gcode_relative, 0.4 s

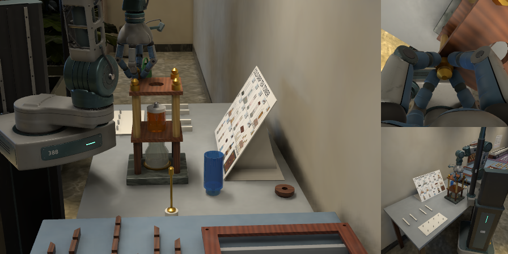R 61 320 1036, 0 0 -100, 73 -68 0, 22, tips 0 -20 157, 20 0 157, 0 21 156, -21 0 157. Base. Camera 1445 -501 1459, -75 56 -35, 60 80 0

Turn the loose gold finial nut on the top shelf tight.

G91 G1 X0.1 Y-0.3 Z0.9 A0.1 B0.0 C33.8 S37.8
M100 (thumb) 0.0 -9.6 0.8
M100 (index) 11.3 0.0 1.3
M100 (middle) 0.0 10.2 1.9
M100 (ring) -11.1 0.0 1.5
